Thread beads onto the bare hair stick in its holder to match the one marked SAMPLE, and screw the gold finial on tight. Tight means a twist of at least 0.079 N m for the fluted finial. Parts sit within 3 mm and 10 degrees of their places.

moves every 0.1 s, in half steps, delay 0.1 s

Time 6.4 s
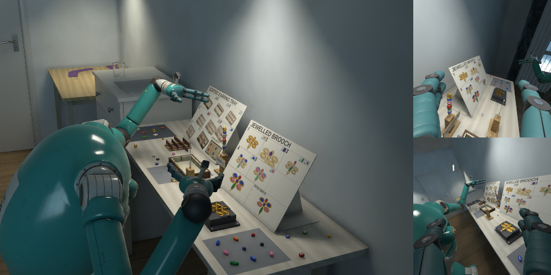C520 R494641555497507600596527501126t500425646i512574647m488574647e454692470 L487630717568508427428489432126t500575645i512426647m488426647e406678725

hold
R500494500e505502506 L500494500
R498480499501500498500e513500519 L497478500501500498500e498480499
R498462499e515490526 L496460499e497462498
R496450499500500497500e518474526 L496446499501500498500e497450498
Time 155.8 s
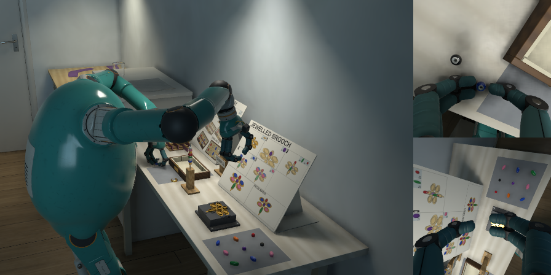C520 R530648603532595506431527434022t500480630i512519631m488519630e484596530 L446714739500600500576500435015t500517629i512485631m488484631e389624777

Lt500497500i500505500m500505500
Lt500497500i500505500m500505500
Li500505500m500505500
Lt500502500i500500501m500504500
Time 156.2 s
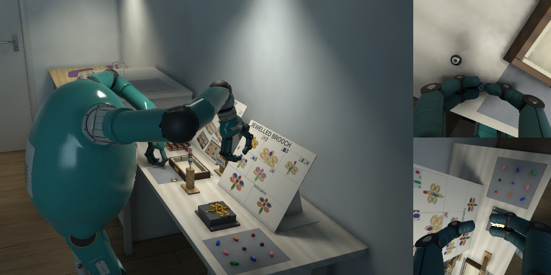C520 R530648604532595506431527434022t500480630i512519631m488519630e484596530 L446714739500600500576500435007t500514629i512489630m488489630e389624777

Li500499500m500504500
Lt500499500i500501500m500499500
hold
hold
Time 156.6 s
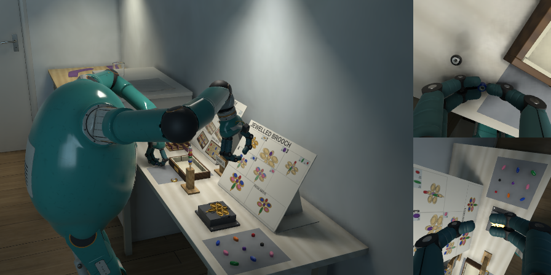C520 R530648604532595506431527434022t500480630i512519631m488519630e484596530 L446714739500600500576500435007t500515629i512490630m488491630e389624777

hold
L498498501
L498490501
L500474500m500501500
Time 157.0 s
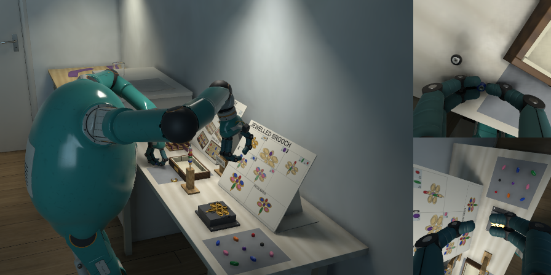C520 R530648604532595506430527434022t500480630i512519631m488519630e484596530 L446714739500600500576500435007t500514629i512489631m488490630e389624777

L504458495e498470501
L512444479502500496500i500502499
L523434463504500492500m500501500
L531434448505500489500
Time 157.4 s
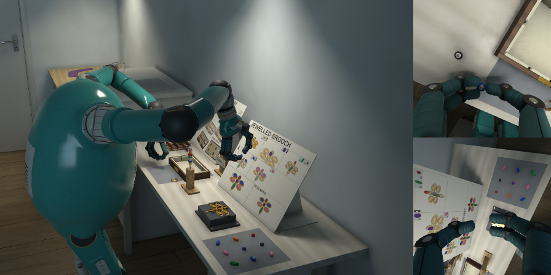C520 R530648604532595506431527434022t500480630i512519631m488519630e484596530 L448702735503600502576499435007t500514629i512490631m488490630e391618777

L540434439503500488500
L543436434502500489500
L544438431500500493500
L543442429499500491500
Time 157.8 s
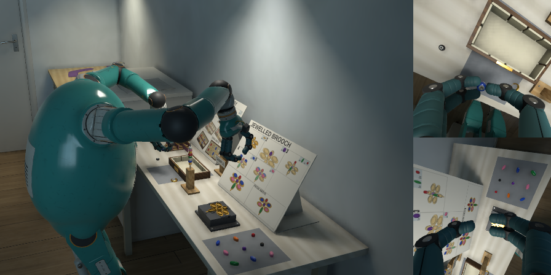C520 R530648604532595506430527434022t500480630i512519631m488519630e484596530 L457688721511599504575494435007t500514629i512490631m488490630e402618775

L545442430499500488500e573488479
L544442431498500487500e571484475
L544442428497500485500e568486470
L543442429495500486500e565484467
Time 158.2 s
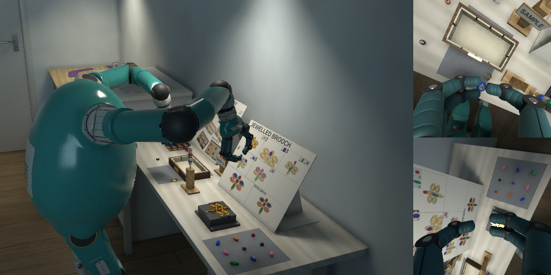C520 R530648604532595506431527434022t500480630i512519631m488519630e484596530 L467675705521598502575486435007t500514629i512490631m488490630e418615769

L544444431496502491500
L548446430496500508500
L551446431495500524500
L549452432497500530500
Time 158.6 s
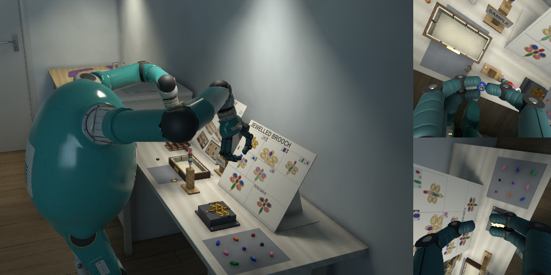C520 R530648604532595506431527434022t500480630i512519631m488519630e484596530 L476664692519598500575485435007t500514629i512490631m488490630e430612762

L541462438500502527500
L529480452501502519500
L519498469501500512500
L511504485
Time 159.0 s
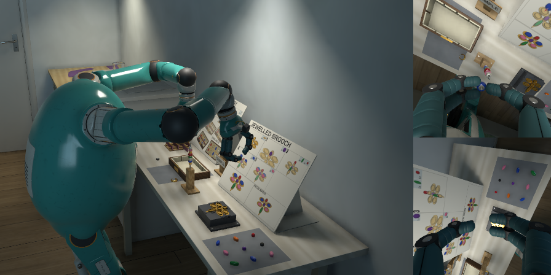C520 R530648603532595506430527434022t500480630i512519631m488519630e484596530 L483658679501600500576499435007t500514629i512490630m488490630e446607746

hold
hold
L500500500
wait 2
L506508498
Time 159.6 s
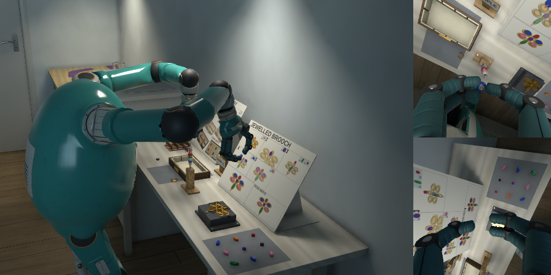C520 R530648604532595506431527434022t500480630i512519631m488519630e484596530 L484658678500600500576500435007t500514629i512490630m488490630e448608744

L512518496
L509522496
L503520498
L500514500
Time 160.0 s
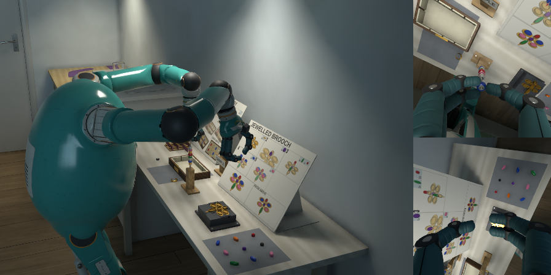C520 R530648604532595506430527434022t500480630i512519631m488519630e484596530 L486661678500600500576500435007t500514629i512490630m488490630e449609743

L500510500
L500508500
L500508500
L500506500
